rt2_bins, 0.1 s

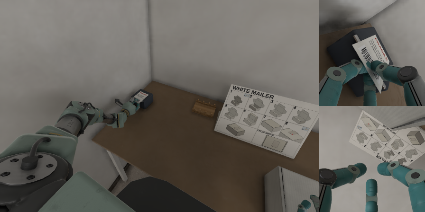R 414 -317 223, 98 1 -21, -2 100 -3, 20, tips 0 -18 146, 16 9 146, -16 9 147. L 641 545 78, 96 21 -21, 21 -1 98, 0, tips 0 6 146, 6 -6 147, -5 -7 147. Base. Head 30 44. Camera 98 43 732, 62 36 -70, 50 -87 0

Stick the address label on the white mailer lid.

0 128 128 128 127 128 128 219 128 128 128 128 128 128 128 128 128 128 128 130 128 131 128 255 128 128 128 128 128 128 128 128 128 128 128 128 128 128
